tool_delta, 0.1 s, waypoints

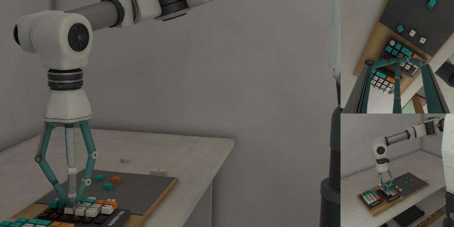R -177 342 924, 0 100 3, 97 0 -24, 7, tips 0 -8 200, 9 5 200, -9 5 199. Base. Camera 399, 0 20 98, 100 -1 0

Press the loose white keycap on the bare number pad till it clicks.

R498501518500498500493t500506499i492496499m508496499 B500500500
